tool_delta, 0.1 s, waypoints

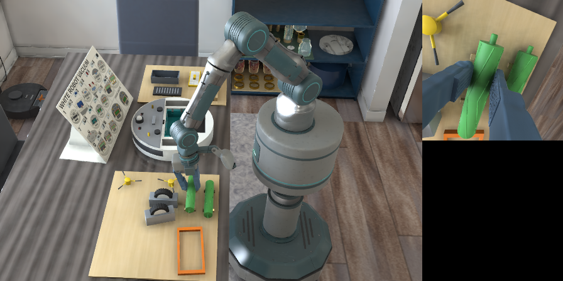R -34 1290 1178, 15 99 0, 99 -15 -3, 28. Base. Camera 2103, 1 67 74, 100 -2 0

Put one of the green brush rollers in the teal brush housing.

R511504449500499512490 B500501500
